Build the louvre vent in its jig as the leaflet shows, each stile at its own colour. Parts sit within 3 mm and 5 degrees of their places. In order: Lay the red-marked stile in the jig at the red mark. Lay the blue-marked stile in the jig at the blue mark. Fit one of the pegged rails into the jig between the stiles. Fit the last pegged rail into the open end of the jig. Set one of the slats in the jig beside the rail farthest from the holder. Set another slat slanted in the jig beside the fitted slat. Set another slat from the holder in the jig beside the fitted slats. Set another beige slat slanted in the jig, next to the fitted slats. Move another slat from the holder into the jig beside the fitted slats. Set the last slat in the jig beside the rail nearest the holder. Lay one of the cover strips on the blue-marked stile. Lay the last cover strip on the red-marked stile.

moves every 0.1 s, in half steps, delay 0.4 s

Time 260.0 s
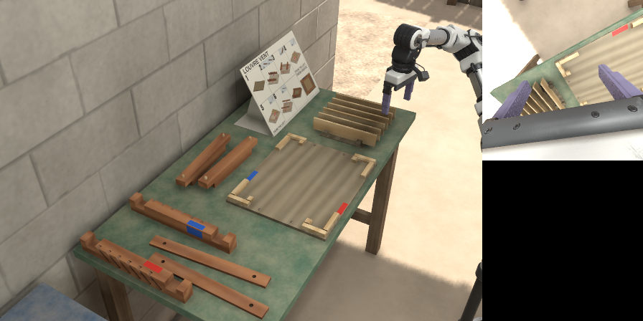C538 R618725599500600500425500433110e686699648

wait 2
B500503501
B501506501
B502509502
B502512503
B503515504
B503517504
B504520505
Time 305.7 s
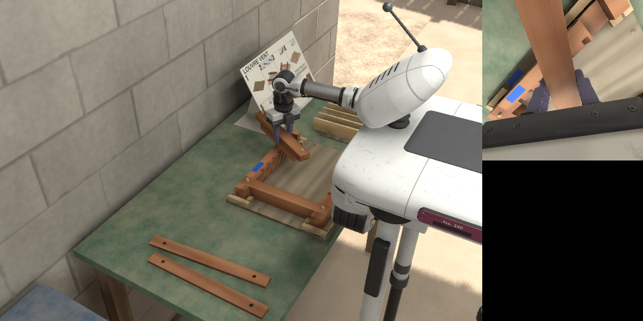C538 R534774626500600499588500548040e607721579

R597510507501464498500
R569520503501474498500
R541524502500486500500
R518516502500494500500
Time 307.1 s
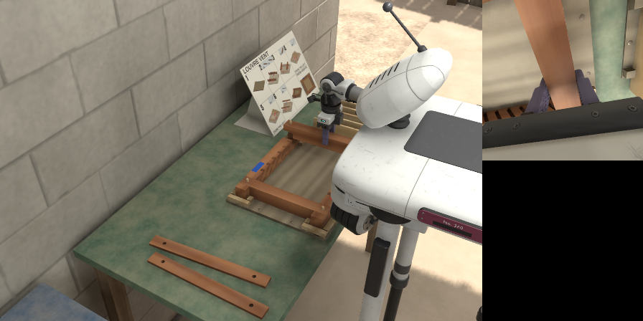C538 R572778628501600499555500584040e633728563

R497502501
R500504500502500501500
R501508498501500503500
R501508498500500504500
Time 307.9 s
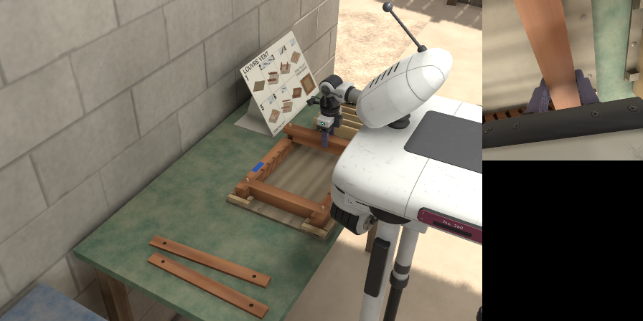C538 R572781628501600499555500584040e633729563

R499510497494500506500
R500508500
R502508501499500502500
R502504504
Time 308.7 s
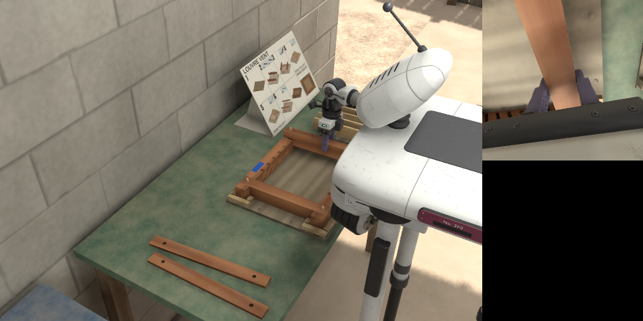C538 R572786628495599491554510583040e633734564

R501508498511500493500
R498508499509500494500
R498508499
R500510500
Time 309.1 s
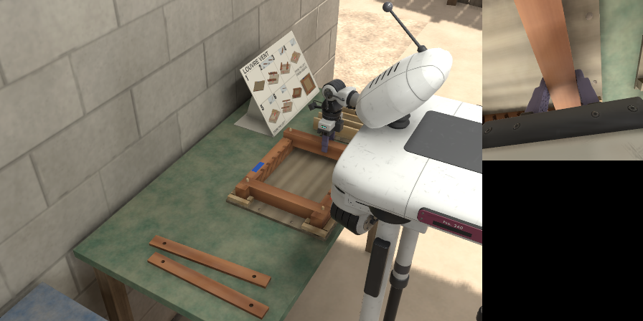C538 R572787628496600494554507584040e633734564

R500510500
R500510500
R500510500
R500510500
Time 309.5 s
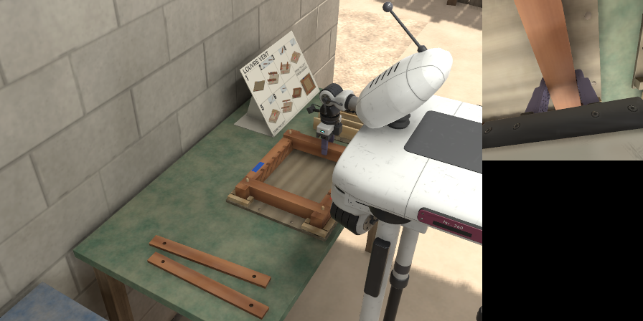C538 R572789628500600499555500584040e634733563

R498508499
hold
hold
R500498500500500500500
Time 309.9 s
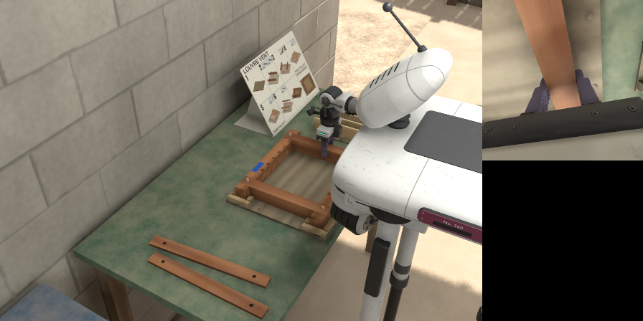C538 R572792628500600499555500584040e634735563

hold
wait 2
R500500500500500500516
hold
hold
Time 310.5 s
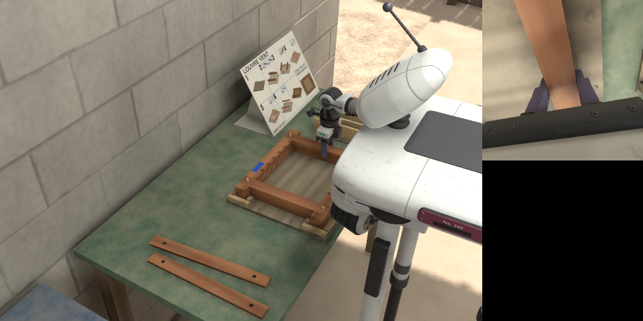C538 R572793628500600500555500584040e634735563

hold
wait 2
R500494500
R500476500
R506456506500500500496
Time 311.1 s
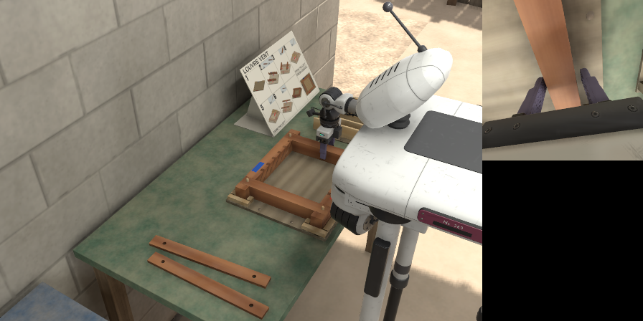C538 R572793628500600500555500584056e634735563

R516438524
R527432547500500500489
R539440569
R551448584500500500488
R556452592
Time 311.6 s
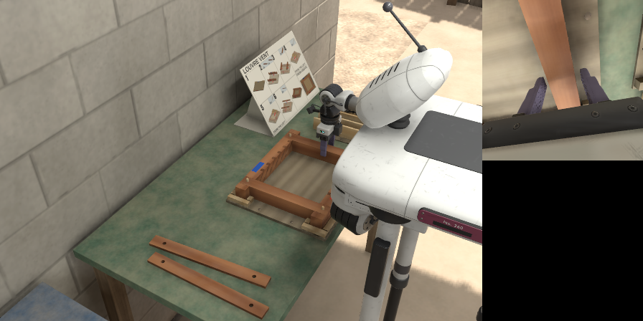C538 R572788628500600500555500584056e634733563

R555456593500500500493
R551466588
R545480575501500498500
R533500553
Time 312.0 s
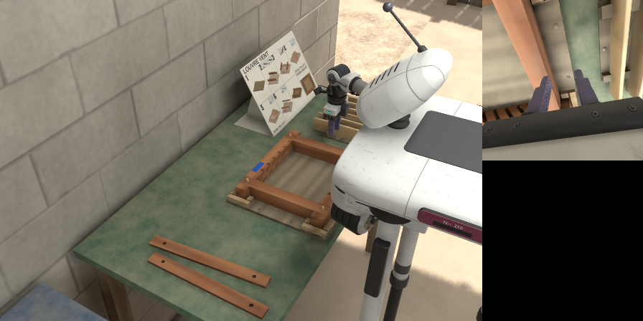C538 R580775641500600499555501584037e629727567

R519512533
R509512515
R504504505501500498497
hold
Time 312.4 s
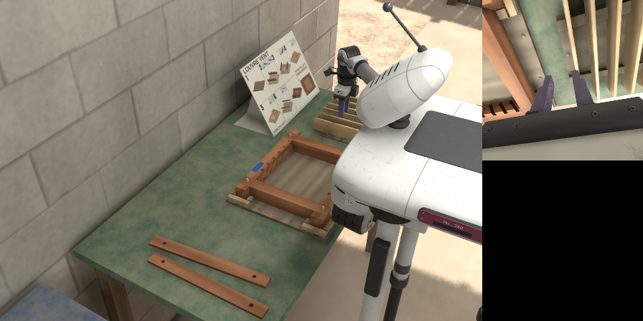C538 R591768659499600499555502584030e617725575

R500500500
hold
hold
R500514500
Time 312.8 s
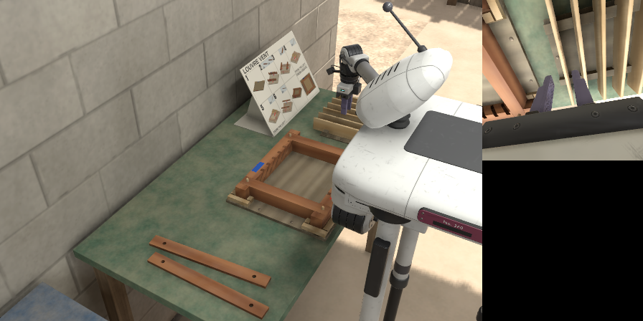C538 R593769663500600499555501584030e614726577

R500532500
R500548500
R500556500
R500560500
R500558500
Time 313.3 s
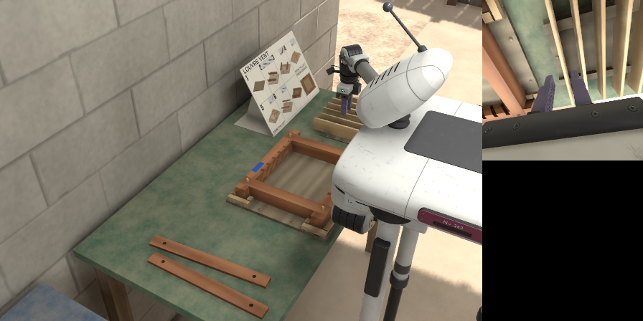C538 R593770663500600499555500584027e614727577

R500548500
R500534500
R500518500
hold
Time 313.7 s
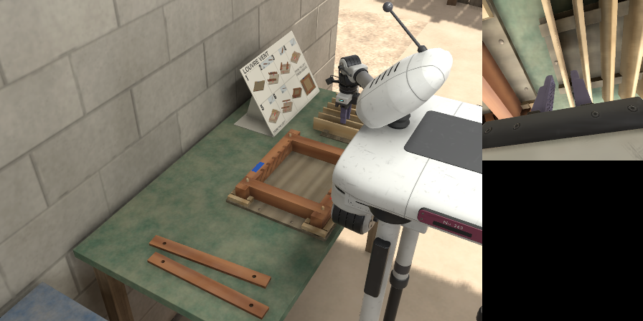C538 R594780663501600499555500584027e616732577

hold
R500500500502500501473
hold
R500500500500500500500
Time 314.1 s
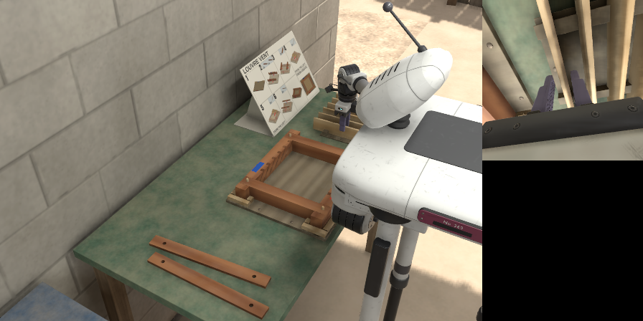C538 R593789663500600499555500584027e617736577

hold
hold
hold
hold
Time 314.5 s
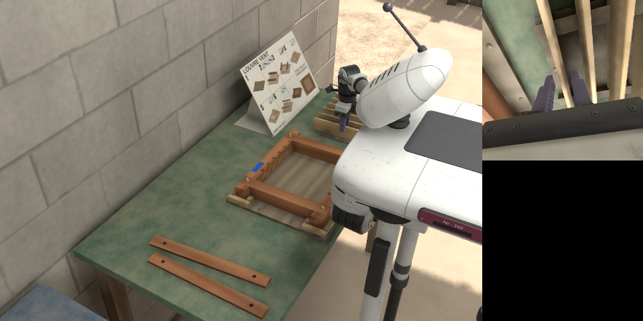C538 R593789663500600500555500584027e618736577

hold
R500496500
R500480500
R500458500
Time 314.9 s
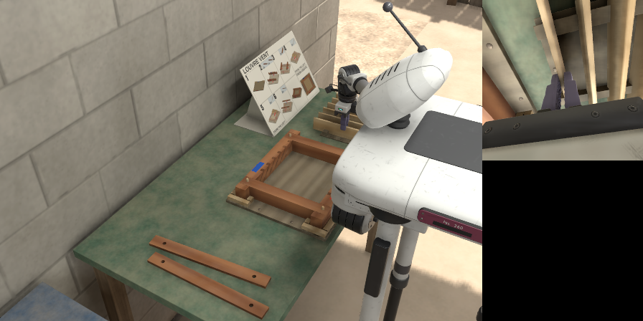C538 R593789663500600500555500584007e618736577

R495434492497500501500
R487420480495500504500
R469424452487500509500
R452444425478500512500
R438470407471500517500e519480481
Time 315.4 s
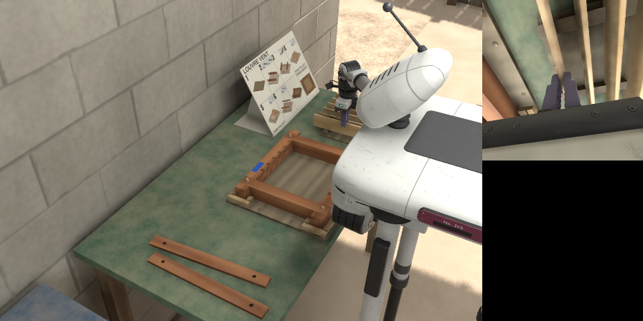C538 R593785663500600500555500584007e617734577

R430486400469500519500e524488480
R429494394468500520500e526484476
R429498392468500520500e527496479
R429498392467500519500e525508483
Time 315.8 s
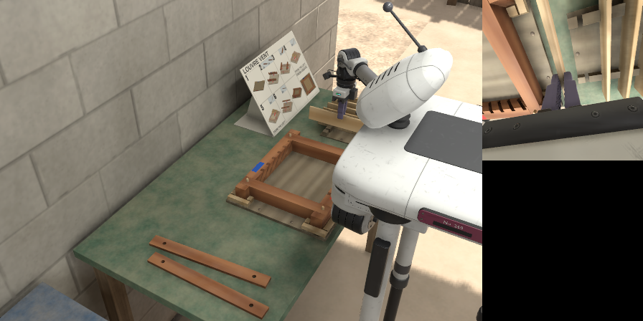C538 R586770652493599489554513583007e618727575

R427496393467500519500e523518486
R429496394468500520500
R431500395468500520500
R432504401471500520500
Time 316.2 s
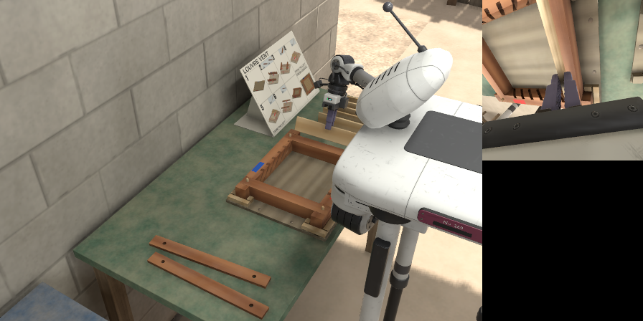C538 R571768630480593469551537578007e624724570

R436512406475502517500
R444524416481502512500
R451534427486500508500
R463536446
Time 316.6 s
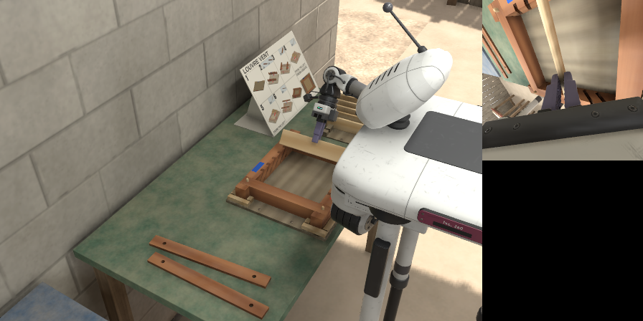C538 R556768609469581450544559568007e629729567

R476530464495500504500
R490516482
hold
R500500500
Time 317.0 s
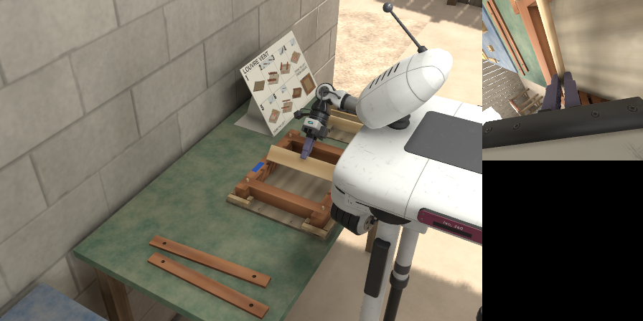C538 R545773593463572441539570560007e632736566

hold
R498502499
R496506495
R494510491
R492514490
R491516487e500500500
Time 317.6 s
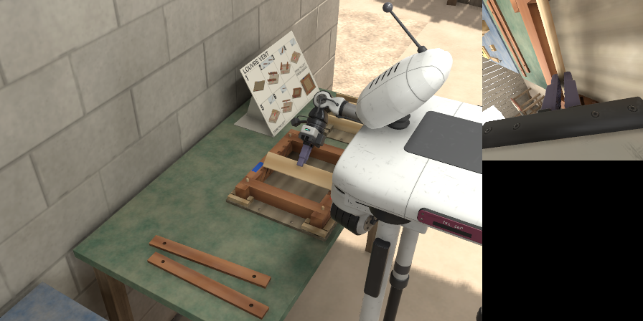C538 R543776589462570440539571559007e633739565

R490518486
R491518485
R490522482
R487524480
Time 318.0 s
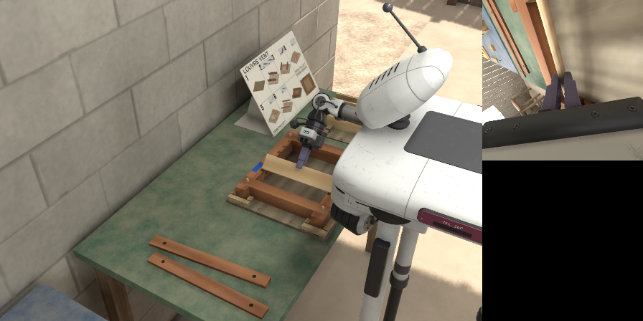C538 R542778588462570440539571559007e633740565

R486528477
R485526479
R488524481
R489520484
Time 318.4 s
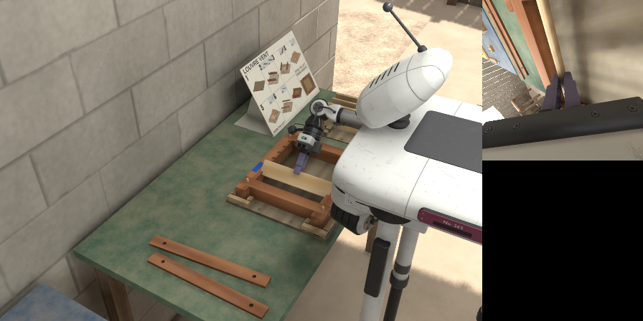C538 R540782585462570440539571559007e633741565

R495512490
hold
hold
R500500500500500500510
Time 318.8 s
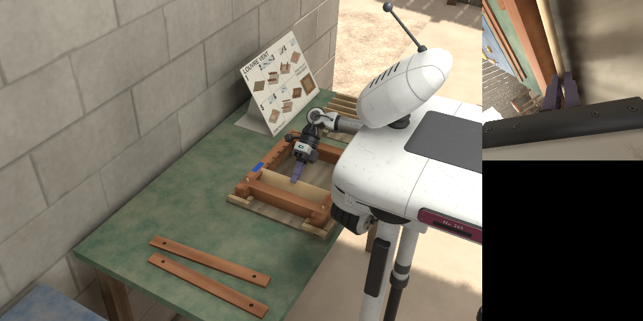C538 R537787580462570440539571559007e634744565

hold
hold
hold
hold
hold
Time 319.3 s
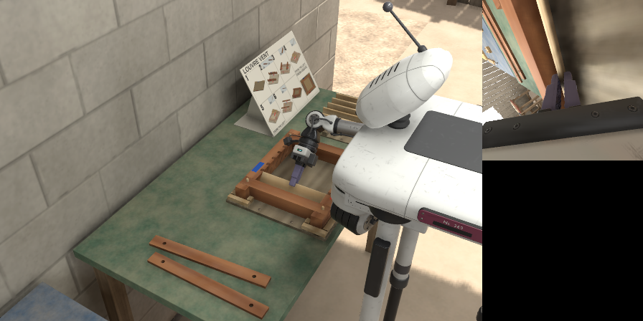C538 R536789579462570440539571559007e634744565

R501498503
R508484514
R518468528
R527450543
R532440551
R528446546
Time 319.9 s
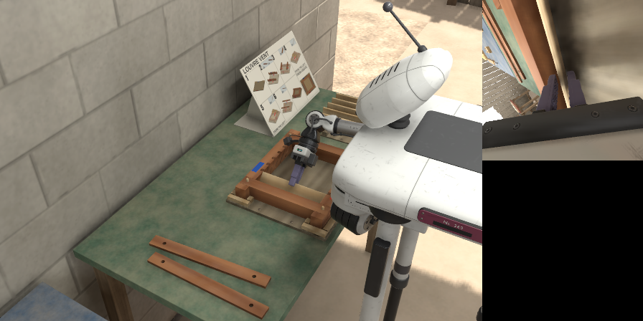C538 R536789579462570440539571559017e634744565

R522460533
R511480516
R503492507
hold
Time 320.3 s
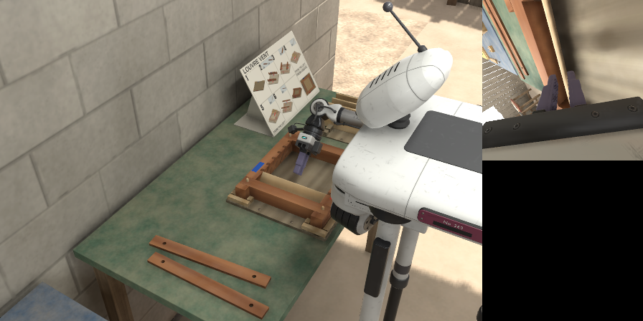C538 R540781586462570440539571559017e633740565

hold
hold
B500497500
B499491500
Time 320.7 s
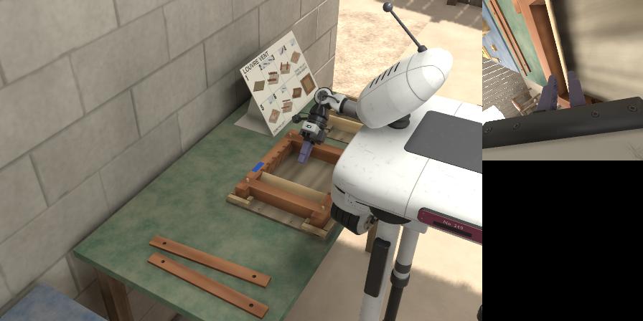C538 R544774591462570440539571559017e633738566

B497484500
B496478500
B496473500
B496468501
B495464501
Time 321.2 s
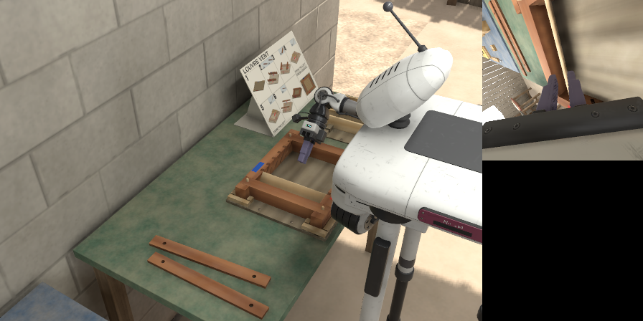C538 R545774592462571440539571559017e633737567

B494461501
B493459500
B493457500
B494457501
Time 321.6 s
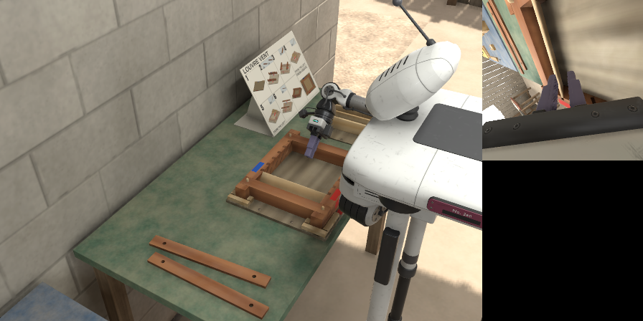C538 R552774601462570440539571559017e640737575

B494458501
B494460501
B494462500
B495466500
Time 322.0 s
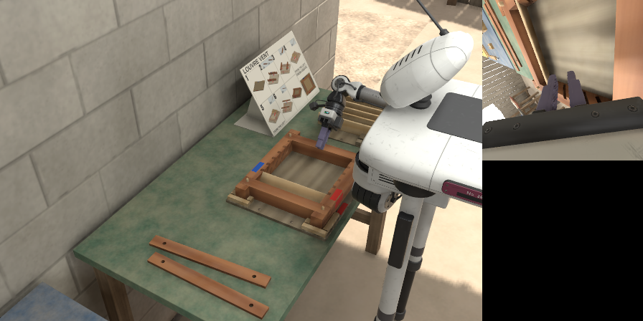C538 R563774613462570440538571559017e652738588

B496470500
B496475501
B497481501
B498488500
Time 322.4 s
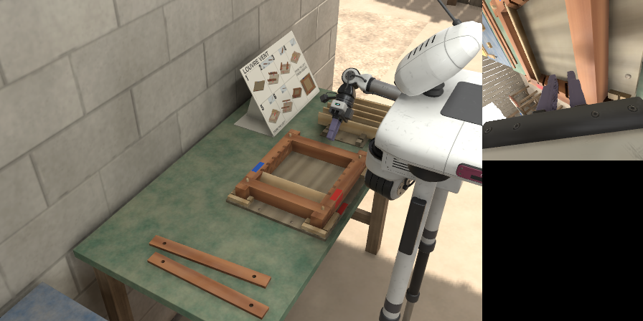C538 R573774625462570440538571559017e663738601

B499494500
hold
hold
hold
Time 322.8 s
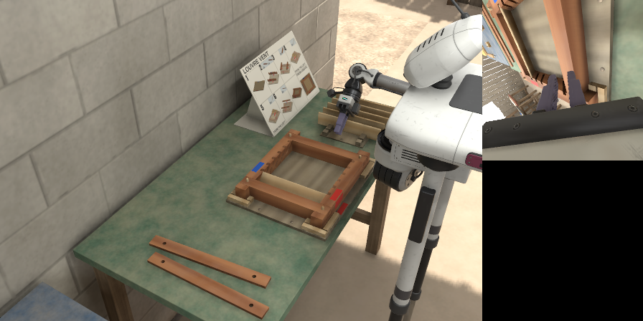C538 R581774634462570440538571559017e670738609

hold
R510488518504500498500
R521476539511500493503
R531470567527500484500
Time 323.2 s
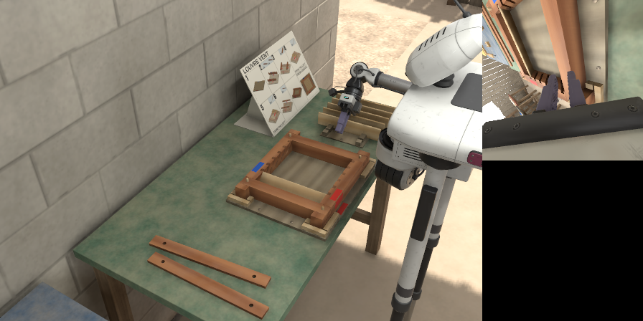C538 R582774635462570440538571559017e671738610

R540474586542500474507
R545478599551502468500
R543484600556502464503
R541490596554500466500
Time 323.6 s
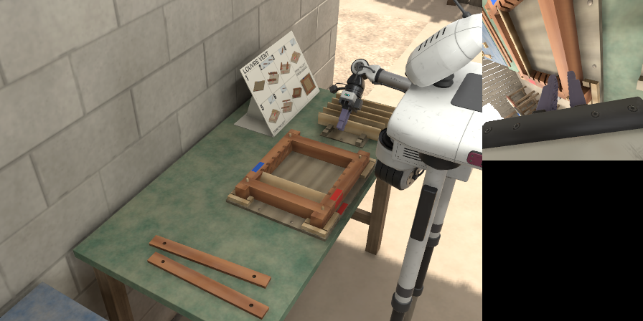C538 R584772638463572441539569560017e670735610

R538498587551500468500
R530510566539500475500
R520522543527500484500
R510518522
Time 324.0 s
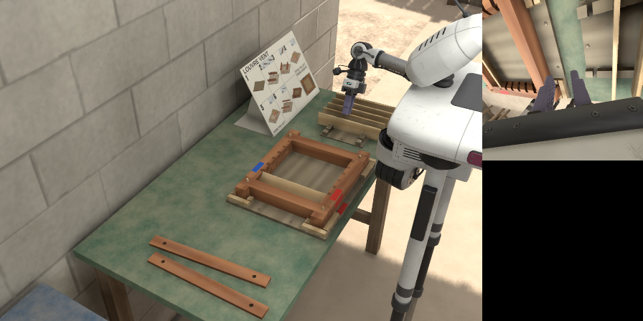C538 R593767658481594470551535578026e666721611

R503508507504500498500
hold
hold
hold
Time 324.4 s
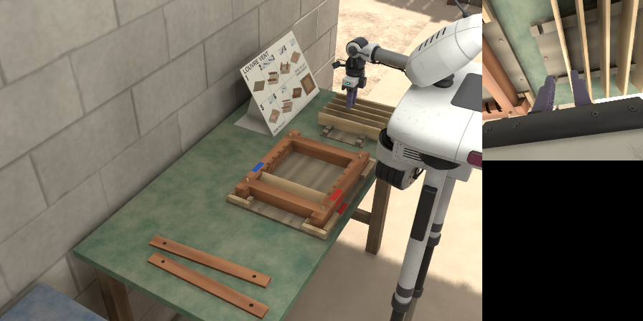C538 R599769672499600498555502584026e663715610

R500514500
R499532502
R497548501
R498556499
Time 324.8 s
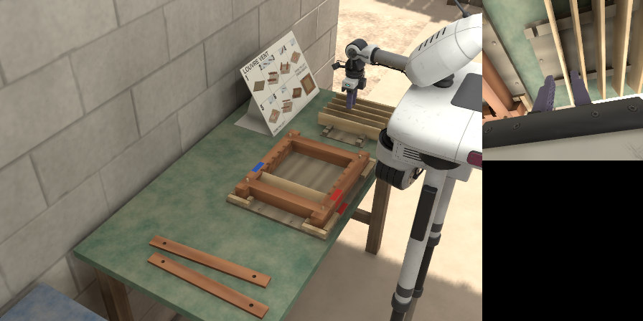C538 R600770673500600499555500584026e663715610

R498560499
R500558500
R500548500
R500534500
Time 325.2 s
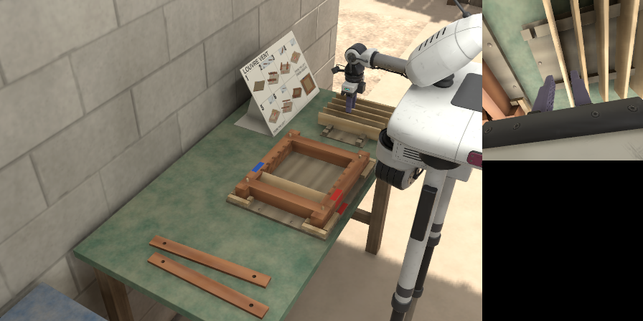C538 R600774673500600499555501584026e664717611

R500518500
hold
hold
R500500500500500500474
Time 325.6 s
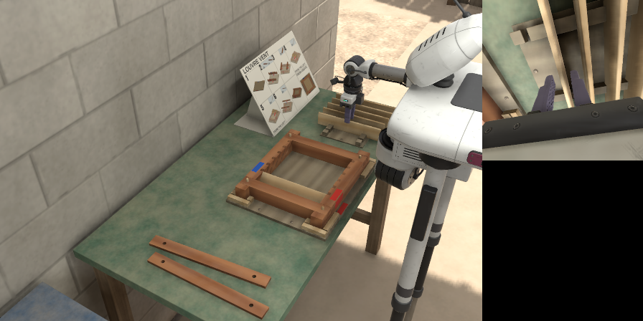C538 R599787673500600499555501584026e665723612

hold
hold
hold
hold
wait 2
